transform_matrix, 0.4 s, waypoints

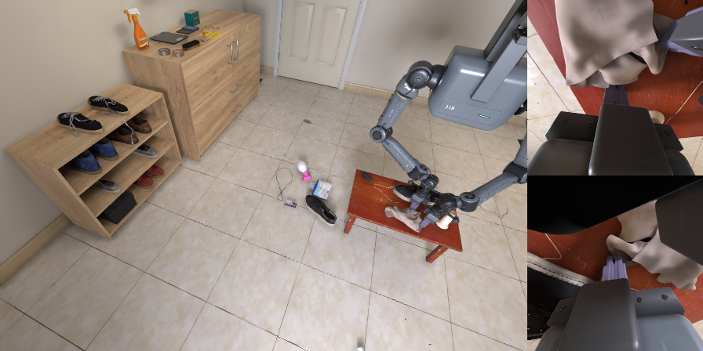R 183 36 254, 8 4 -100, 87 -48 5, 2. L 270 102 254, 2 -8 -100, -95 32 -5, 2. Base. Camera 1383 -328 1405, -61 -32 -72, -49 87 3
right matrix: 0.481 0.873 0.079 0.183 0.874 -0.485 0.040 0.036 0.073 0.050 -0.996 0.254; gripper: 0.002
left matrix: -0.322 -0.946 0.024 0.270 -0.944 0.319 -0.078 0.102 0.066 -0.048 -0.997 0.254; gripper: 0.002
base: 0.000 0.000 0.000

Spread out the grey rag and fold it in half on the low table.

right matrix: 0.481 0.873 0.081 0.182 0.874 -0.485 0.039 0.034 0.073 0.052 -0.996 0.266; gripper: 0.000
left matrix: -0.322 -0.947 0.026 0.269 -0.944 0.319 -0.081 0.101 0.069 -0.051 -0.996 0.266; gripper: 0.000
